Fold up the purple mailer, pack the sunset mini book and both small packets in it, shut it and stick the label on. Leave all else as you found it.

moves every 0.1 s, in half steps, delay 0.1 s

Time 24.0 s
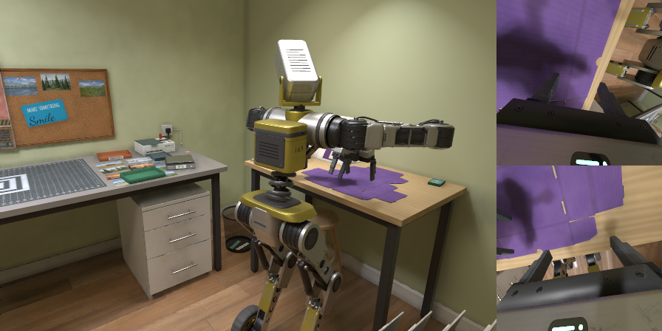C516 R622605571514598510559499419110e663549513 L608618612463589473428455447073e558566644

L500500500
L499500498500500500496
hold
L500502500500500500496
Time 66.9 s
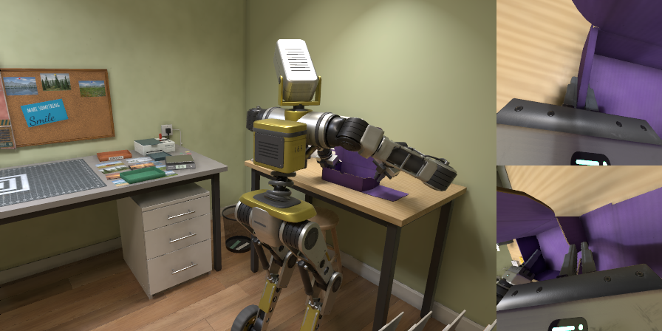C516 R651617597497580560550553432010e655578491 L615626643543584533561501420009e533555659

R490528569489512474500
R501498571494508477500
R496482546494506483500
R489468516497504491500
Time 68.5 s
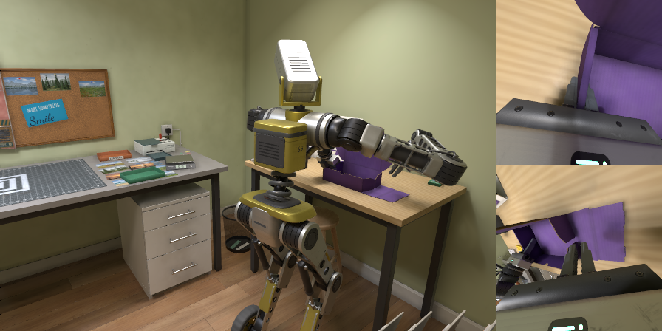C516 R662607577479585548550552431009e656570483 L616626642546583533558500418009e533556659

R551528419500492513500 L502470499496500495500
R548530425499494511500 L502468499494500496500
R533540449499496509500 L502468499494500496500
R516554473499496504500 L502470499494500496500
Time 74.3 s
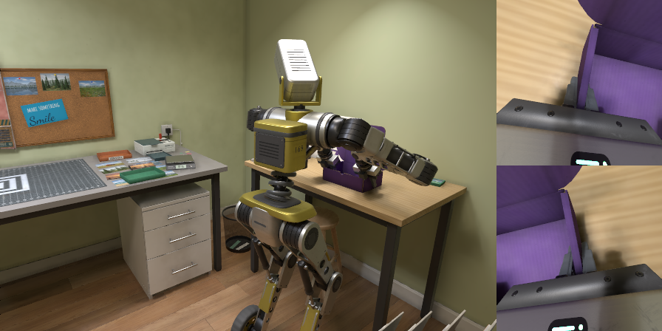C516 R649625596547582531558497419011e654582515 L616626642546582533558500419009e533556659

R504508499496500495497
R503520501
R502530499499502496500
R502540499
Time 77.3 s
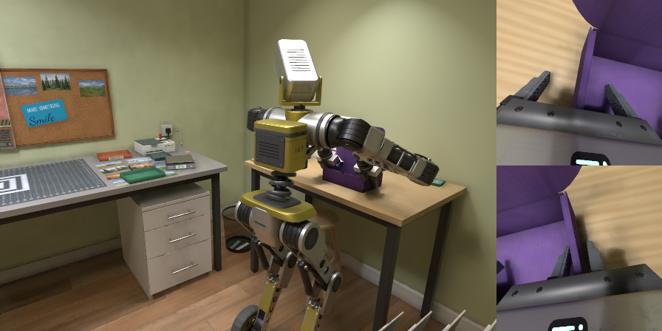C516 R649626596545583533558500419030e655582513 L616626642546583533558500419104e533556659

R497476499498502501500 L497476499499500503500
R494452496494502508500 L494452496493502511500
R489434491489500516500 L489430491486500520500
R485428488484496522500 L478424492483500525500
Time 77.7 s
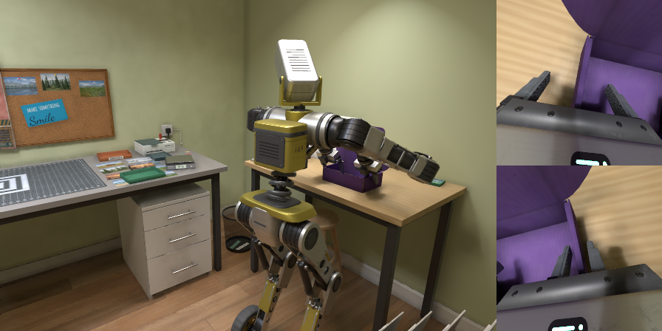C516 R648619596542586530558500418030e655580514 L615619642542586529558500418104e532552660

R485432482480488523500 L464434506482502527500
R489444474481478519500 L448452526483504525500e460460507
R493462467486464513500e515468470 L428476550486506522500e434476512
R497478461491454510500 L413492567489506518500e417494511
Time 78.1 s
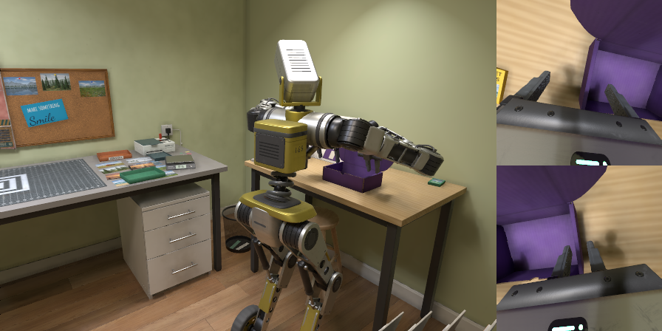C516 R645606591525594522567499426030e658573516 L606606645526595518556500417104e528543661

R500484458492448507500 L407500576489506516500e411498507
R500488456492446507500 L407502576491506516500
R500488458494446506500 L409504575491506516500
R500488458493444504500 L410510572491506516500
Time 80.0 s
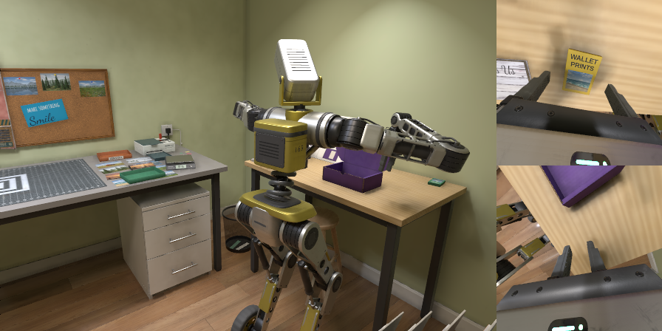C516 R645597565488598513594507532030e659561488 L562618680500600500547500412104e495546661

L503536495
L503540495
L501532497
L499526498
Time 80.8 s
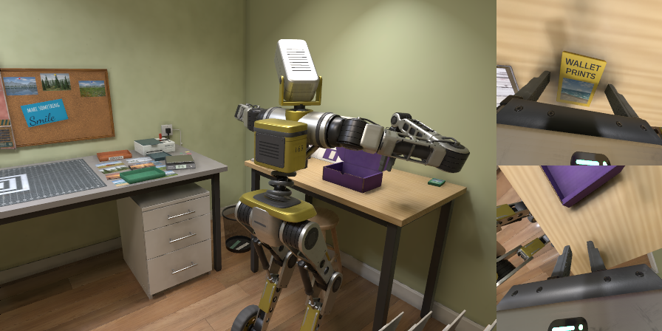C516 R645597565488598513594507532030e659561488 L563629680500600500547500412104e497549661

L500500500
hold
hold
L500500500500500500460
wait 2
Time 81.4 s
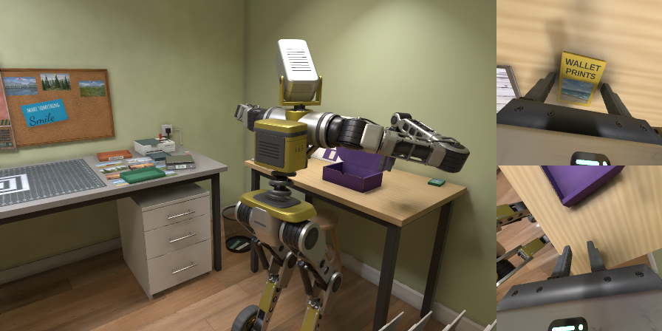C516 R645597565488598513594507532030e659561488 L563629680500600500547500412071e497549661

L500500500500500500495
hold
hold
L500480500
L500444500
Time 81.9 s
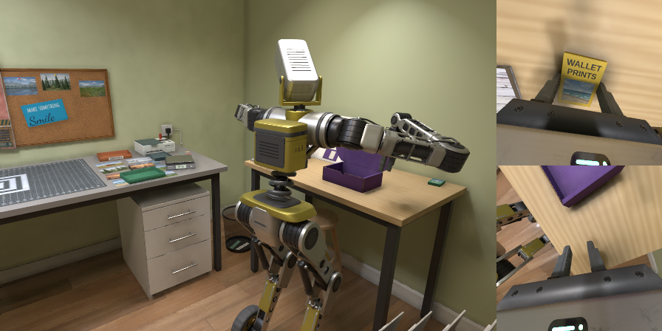C516 R645597565488598513594507532030e659561488 L563629680500600500547500412066e497549661

L505420496
L511422490
L526436476498498501500
L543454460
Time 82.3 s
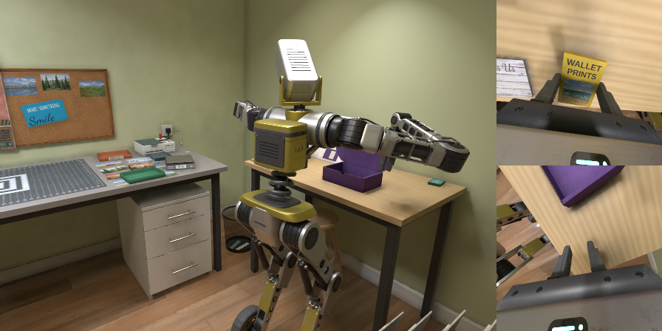C516 R645597565488598513594507532030e659561488 L564613678500600500547500412066e495545661

L559472444500496500500
L574488431e564486508
L580494424500496500500
L582494424500496500500
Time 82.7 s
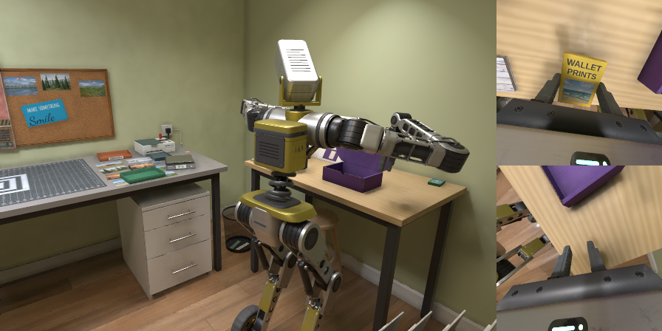C516 R645597565488598513594507532030e659561488 L578608665500600500549500413066e504543662

L582496424500496500500
L582498424499496498500
L584496423499496498500
L582494424500496500500e592492479
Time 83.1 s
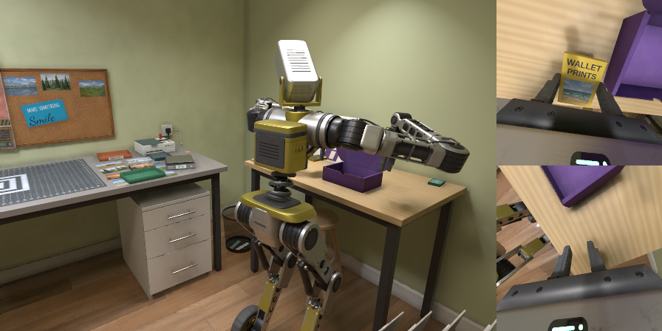C516 R645597565488598513594507532030e660561488 L595607649500600500552500415066e523542662

L582494424500496500500e596494472
L582496424499496498500e590494465
L582496424499496498500
L582494424500496500500
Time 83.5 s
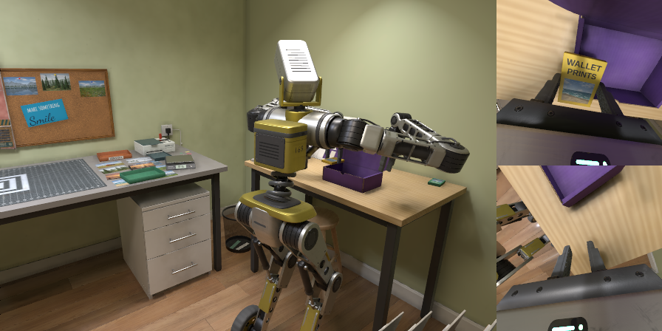C516 R645597565488598513594507532030e660562488 L615606631500600500555500416066e547541653

L582494424500496500500
L580498424
L574504431499498498500e574508437
L562518441499496498500e559512442
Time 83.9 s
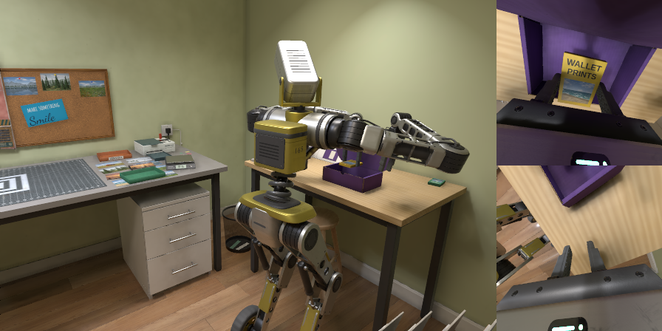C516 R645597565488598513594507532030e660562488 L630606616499600500557500418066e561542644

L543542460e538524457
L521566480e523534475
L507574496
L502570499
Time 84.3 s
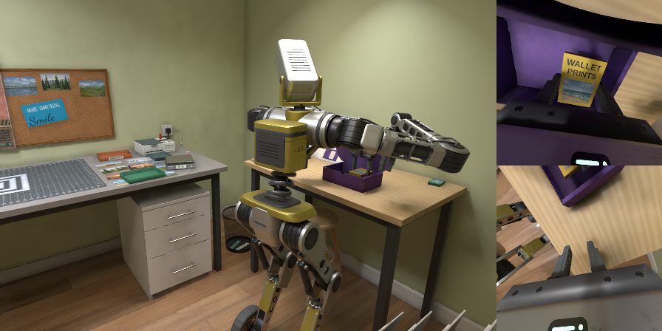C516 R645597565488598513594507532030e659561488 L638616609500600500558500419066e571547634

L501556502
L500542500
L500526500
L500510500
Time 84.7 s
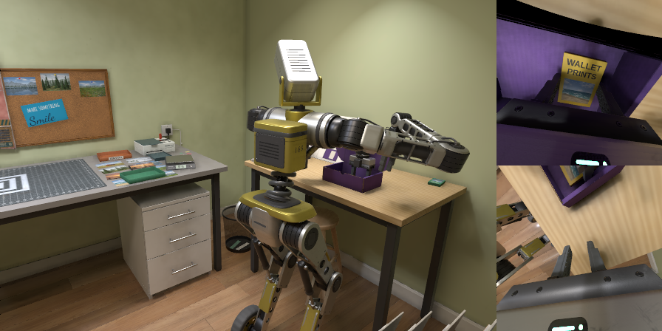C516 R645597565488598513594507532030e659561488 L638627609500600500558500419066e572554632

hold
hold
R547508482503520497540 L500500500500500500518
R594516466508542493540 L500494500
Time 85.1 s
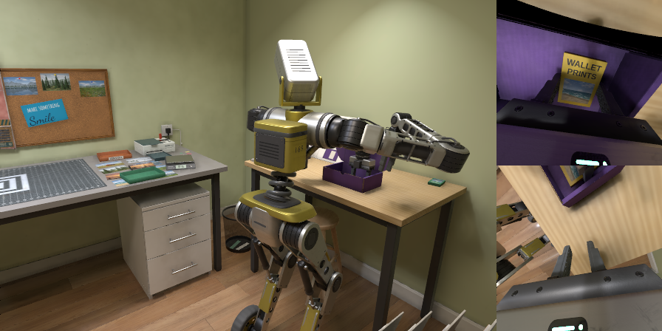C516 R646597565488598513595507531031e659561488 L638628609500600500558500418069e572555632

R616520457510552492540 L499462498
R616518457510552492522 L500428500
R614518457510552492500 L499412503e496450512
R614518457510552492500 L493414504500502500500e493446511
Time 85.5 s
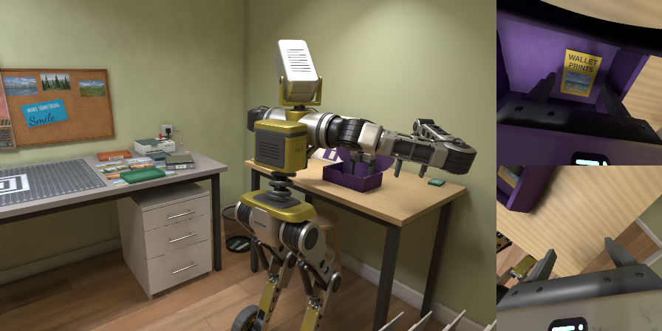C516 R670601555500598522600501494092e655558475 L638618609500600500558500418084e571551633

R614518457509552490500 L473428513499512498500
R614518457509552490500 L448448526499524496500
R612518458509552490500 L421468541498534494500
R612518458510552492500e500496500 L403482552498544494500
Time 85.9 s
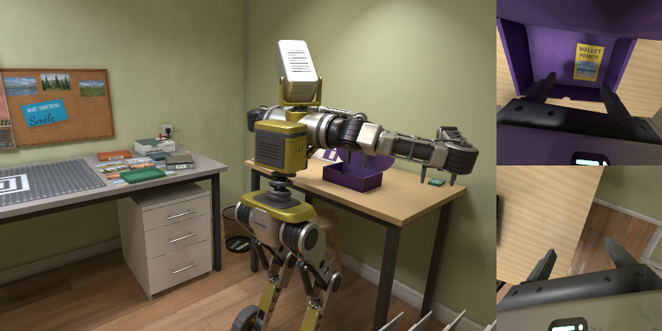C516 R694605546515595526590497457092e652557468 L630604613503600499548498412084e565541640

R613518460510550492500 L395488557497548492500
R613518460509550490500 L395488557497548492500
R613520460509552490500 L394490555496548493500
R615518459511552490500 L394490555496548493500e370504540
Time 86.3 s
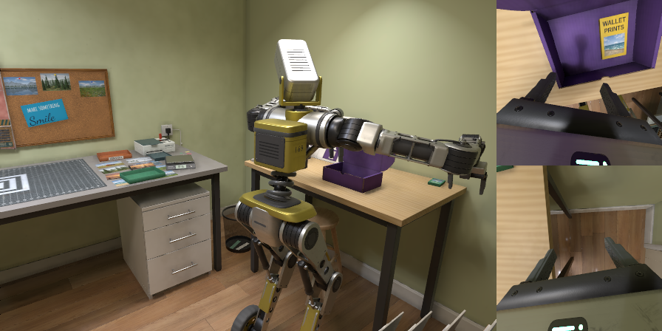C516 R719609537530592524568497427092e652557470 L608601625508600496515495401084e542540656

R613518460510552492500 L393490557497548492500e365500526
R604518463510548492500 L393488557497548492500
R565512480506530494500 L393490557498548494500
R523504494 L400490553498546494500
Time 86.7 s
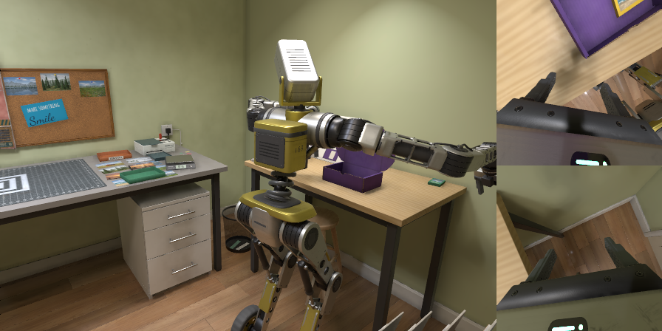C516 R741613528543589518538500407092e656562479 L586598637512599490480493402084e513541662

R503498503 L435494533499530496500
hold
hold
hold
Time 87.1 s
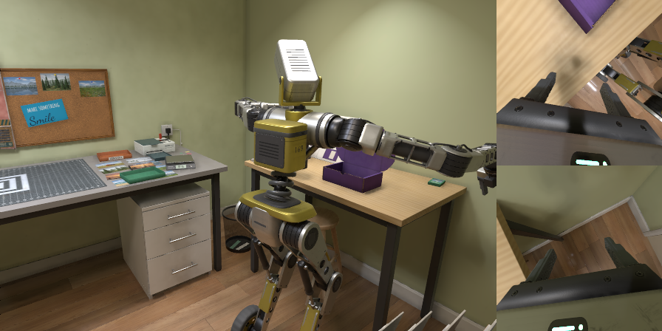C516 R742613528544588517536500407092e657562481 L575597642512598487463493408084e496543661

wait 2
L500500500
hold
B500500501
B501500509
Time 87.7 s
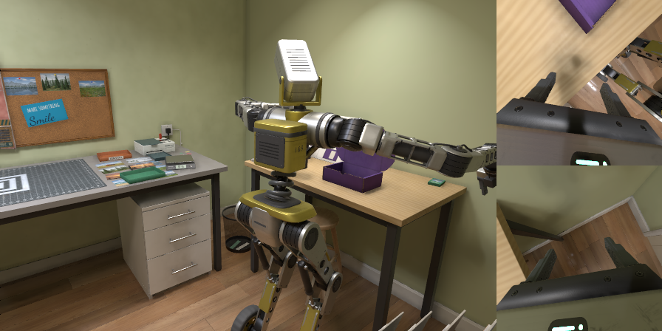C516 R742613528544588517537500407092e657562481 L574597642512598488463493407084e497543661

B504500523
R499500503 B507500540
R499500504 L499500503 B510500554
R499500504 B511501563
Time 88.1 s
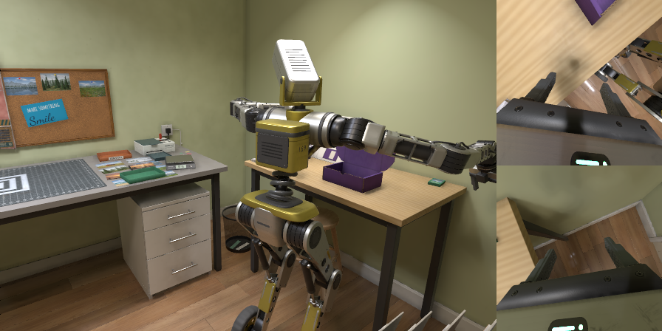C516 R744613546542588521544500410092e661562489 L567597646513599489471493405084e490543659

L498500501 B512501568
B512501569
B511501566
R500500500 B510501558
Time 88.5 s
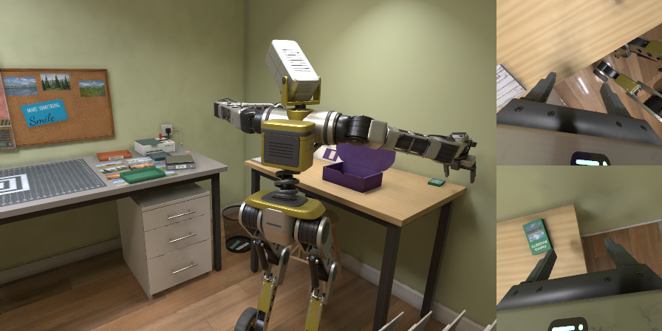C516 R741613596537588530563500422092e674563525 L546597654515598492493493401084e466543647

B508500545
R501500497 B505500530
L502500499 B502500513
R503498495 L502500499
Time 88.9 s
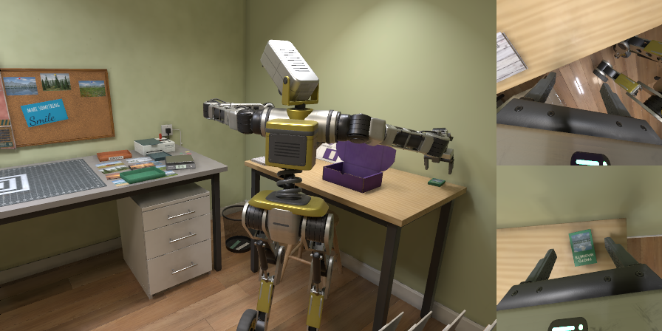C516 R736613617534588533570500429092e676563539 L537597655516598493503493400084e458543642

hold
hold
hold
R501526496
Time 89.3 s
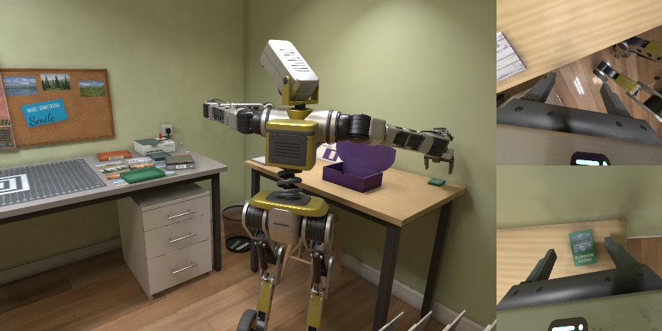C516 R736613616534588533570500429092e676562539 L537597655516598493502493400084e458543642

R499552492500502500500
R499558492
R501546496500502500500
R499538498
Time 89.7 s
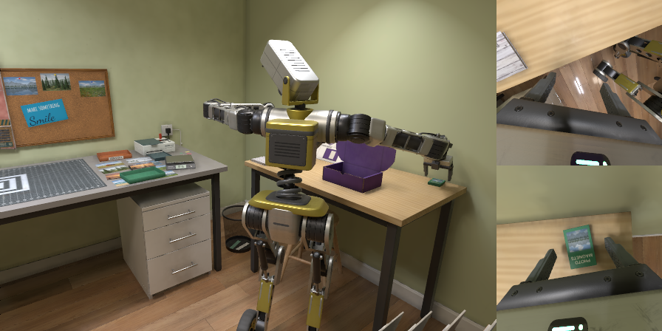C516 R736622615534588533569500428092e675565539 L537597655516598493502493400084e458543642

R498532501
R500518500
hold
hold
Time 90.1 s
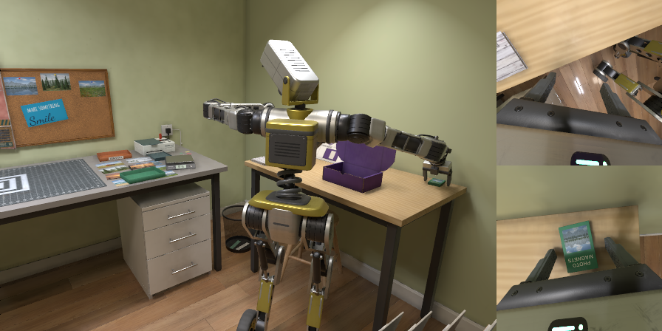C516 R736628614534588533569500428092e675567540 L537597655516598493502493400084e458543642

R500500500
hold
hold
R500500500500500500460
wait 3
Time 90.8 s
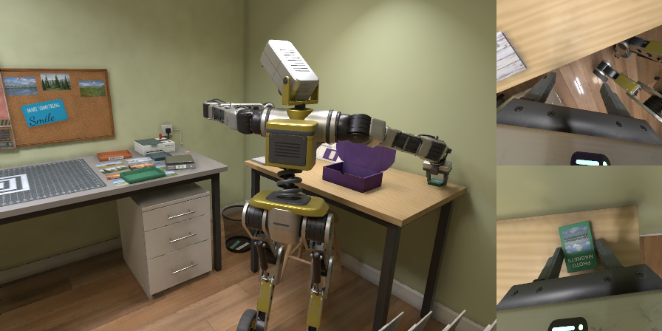C516 R736628614534588533569500428055e675567540 L537597655516598493502493400084e458543642

R500480500
R500442500500500500496
R494416496500498500500
R484416489500492500500
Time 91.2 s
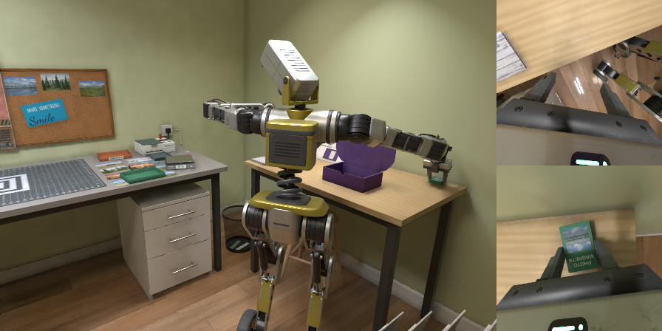C516 R736623614534588532569500428055e675566539 L537597655516598493502493400084e458543642

R466436475500484500500
R442454460500474500500
R421472447500462500500
R406486435500456500500
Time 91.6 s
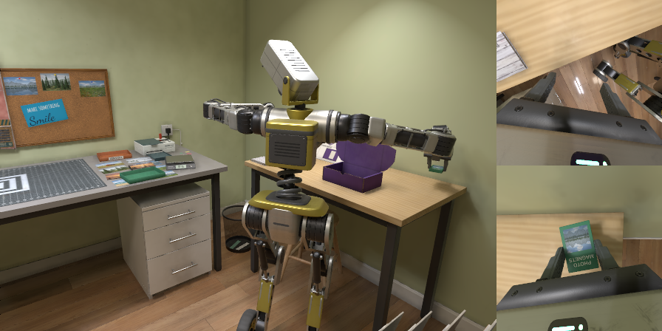C516 R729608610531588536577500436055e676558527 L537597655516598493502493400084e458543642

R398492429501452502500
R393494428499450503500
R393494428499450503500e460426425
R393494428501452502500
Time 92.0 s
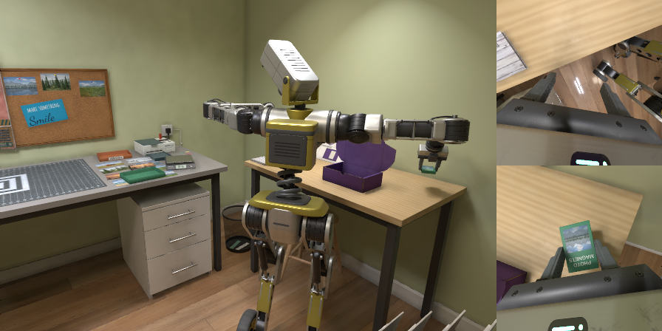C516 R708605595517588544594499465055e671542506 L537597655516598493502493400084e458543642

R393494435501452502500
R392496442500450500500
R390496457500448500500
R387498473501448502500
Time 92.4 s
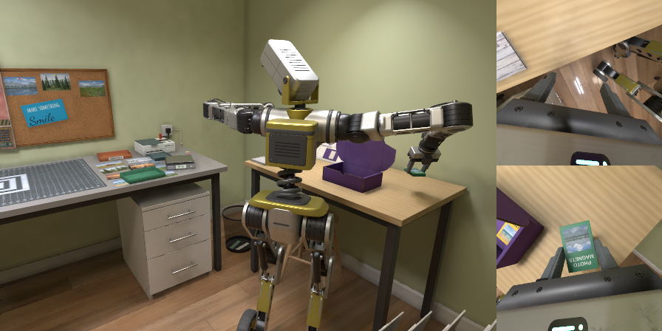C516 R685604581501588547600499500055e661529493 L537597655516598493502493400084e458543642

R387500492501450502500
R391500507500454500500
R400500528498462501500
R411500549501472502500
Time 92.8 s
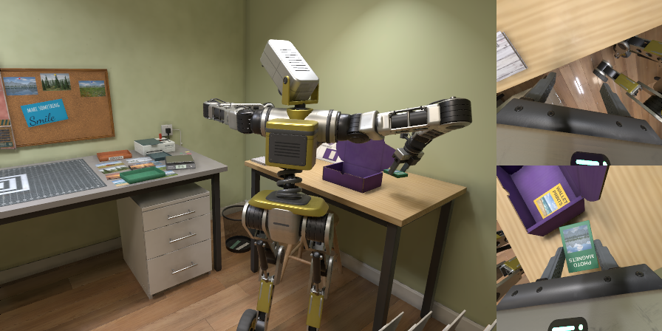C516 R662604579484588544594499535055e657527489 L537597655516598493502493400084e458543642

R421502571501480502500
R428502588500486500500
R433502596500490500500
R437500600502494499500
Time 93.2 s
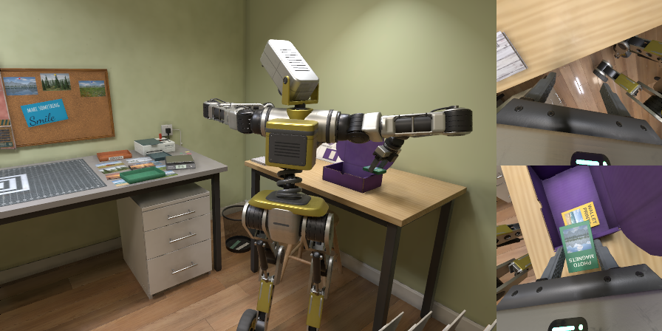C516 R644604593476588540586500551055e668538502 L537597655516598493502493400084e458543642

R436500598500494500500
R436500598500492500500
R438506593501492502500e502574626
R443516582503494501500
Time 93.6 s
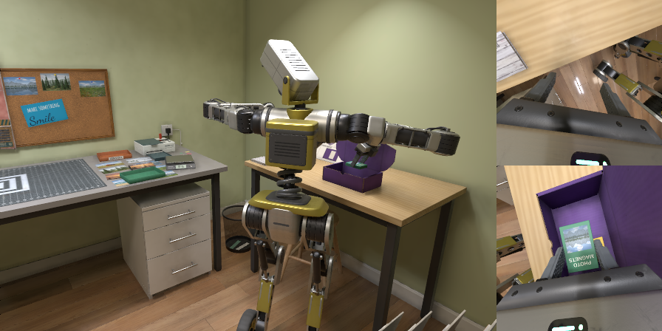C516 R631604614474589539583500555055e676560527 L537597655516599493502493400084e458543642

R457536561502496499500
R475560534500496500500
R492574513
R499574503
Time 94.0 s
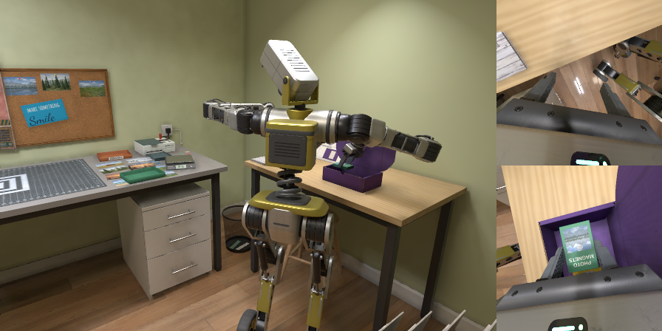C516 R622612627473588538581500558055e674570545 L537597655516598493502493400084e458543642

R499562498
R499544498
R500528500
R500512500
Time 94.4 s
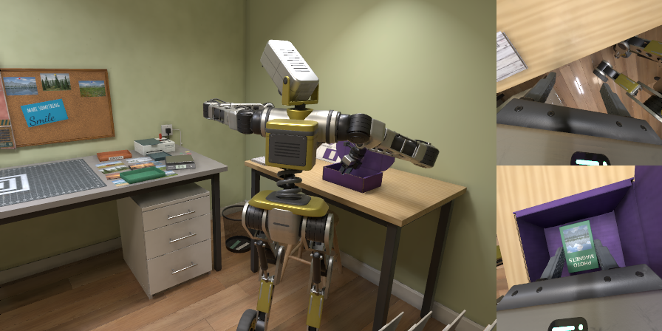C516 R621625627472588538581500559055e672575544 L537597655516598493502493400084e458543642

hold
hold
R500498500500500500517
hold
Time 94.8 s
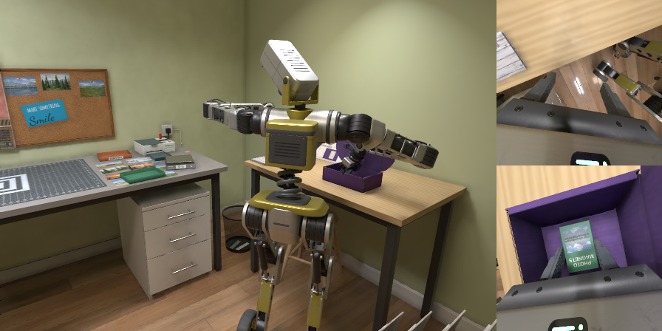C516 R621627627472588538581500559055e672576544 L537597655516598493502493400084e458543642

hold
hold
R500494500
R500464500
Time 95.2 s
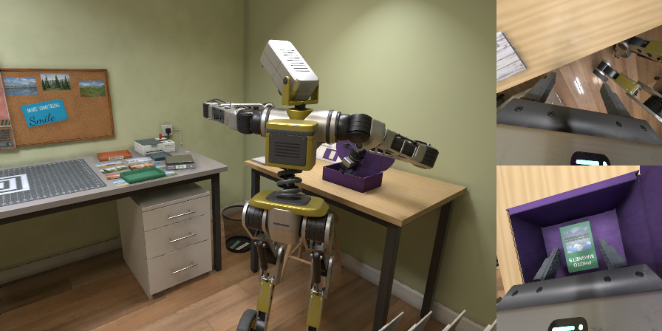C516 R621626627472588538581500559072e672576544 L537597655516598493502493400084e458543642

R500430500
R501412497
R503414491497502499500
R507428466488504496500
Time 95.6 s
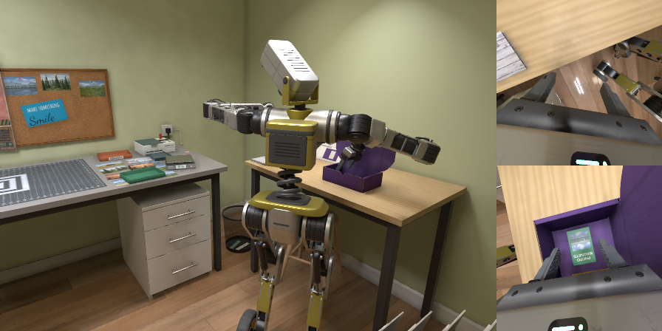C516 R622612627473588538581500558072e673572544 L537597655516598493502493400084e458543642

R511444437478508491500
R516458410470512485500
R519466392463512483500
R522470385461514484500e509458476
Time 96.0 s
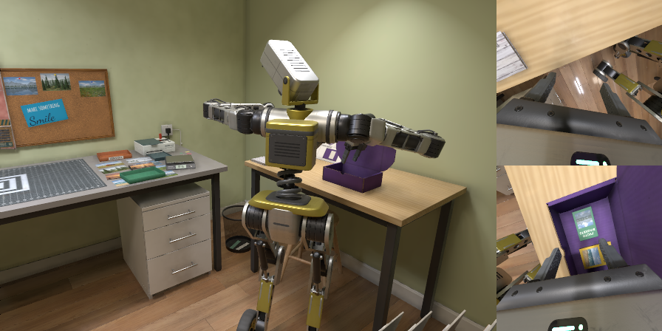C516 R624600612482595524585503553072e675564543 L537597655516598493502493400084e458543642

R520474392463514485500
R514484430475508489500
hold
hold
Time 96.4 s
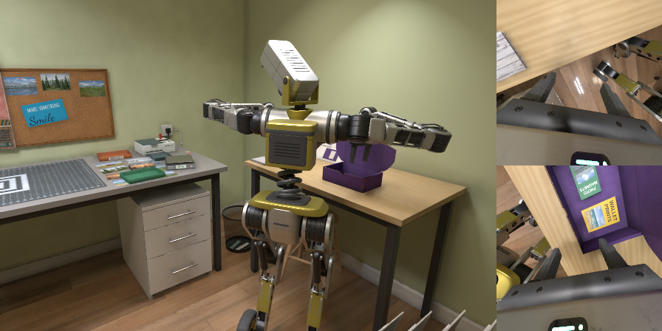C516 R628596594492600504589505545072e677558538 L537597655516598493502493400084e458543642

hold
hold
hold
B495500506
B488500518
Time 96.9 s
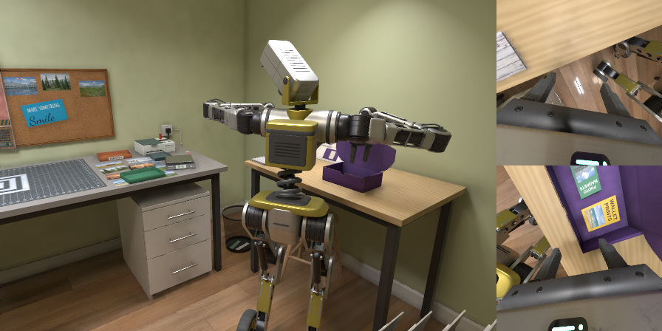C516 R628596594492600504589505545072e677558538 L537597655516598493502493400084e458543642

B479499532
R497498499 B470499543
L497500499 B462498554
B457498563
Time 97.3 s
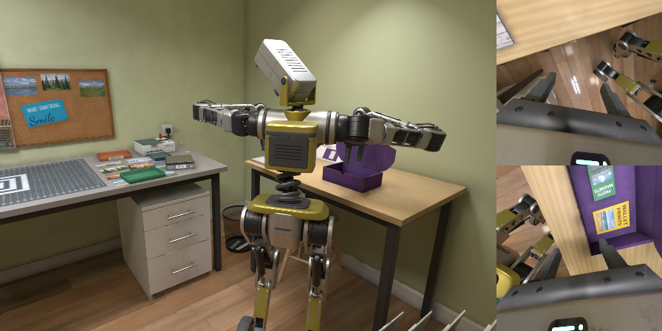C516 R619596593492600503584506554072e674558542 L522597644516598495513493401084e448543626

B453497570
R498500501 B449497574
B447496577
R500500500 L499498498 B447496577
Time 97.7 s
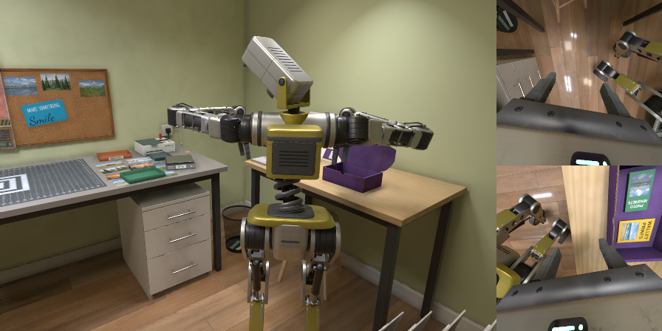C516 R601596587491600501571505571072e667558549 L496597617517598498533493406084e428543586

B449496575
B453497570
B457497564
B463498555
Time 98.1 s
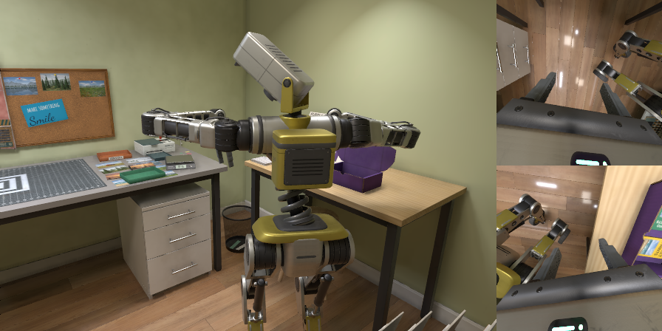C516 R585596578491600499554505584072e657558554 L476597584517598502553493415084e416543537

R502500499 B470499545
B478499533
L501502504 B486499520
B495500509
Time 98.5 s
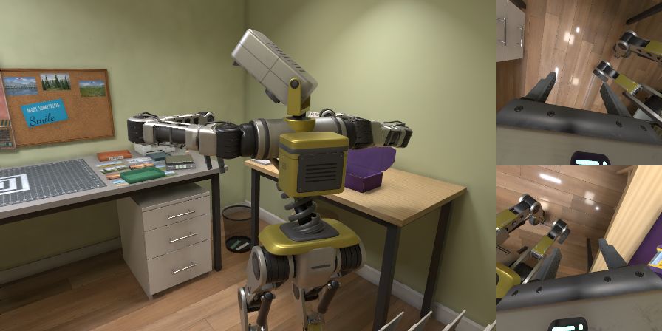C516 R577596570491600498543505590072e651558557 L468597563517598505563493422084e414543506

R503502501 B503500506
B511500511
L501500502 B517501520
R499500503 L500500500 B523501529
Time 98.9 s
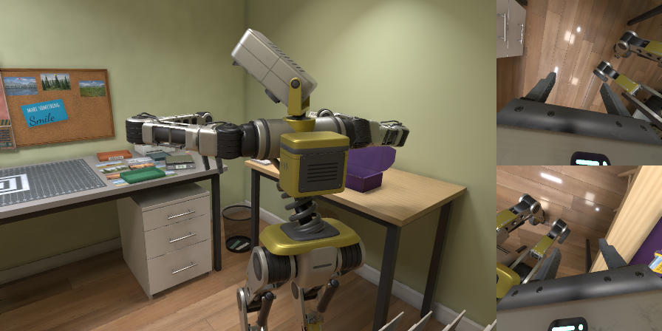C516 R574596574491600498540505591072e649558560 L466597563517598505565493424084e413543503

B529501537
R498500501 B536501545
B542502552
L498502501 B546503558
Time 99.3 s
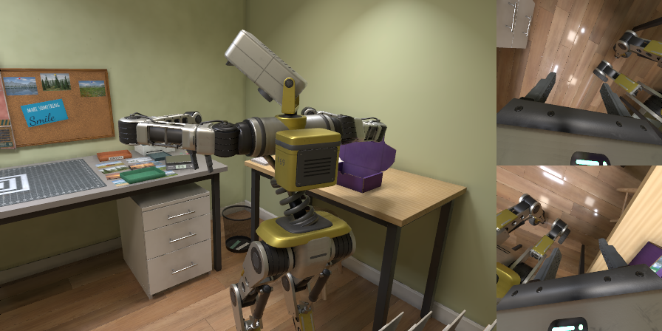C516 R559596590492600497529505596072e636558582 L453597567516599507573493432084e408543501

B551503564
B555503569
R498500501 B559504574
R498500501 B562505577
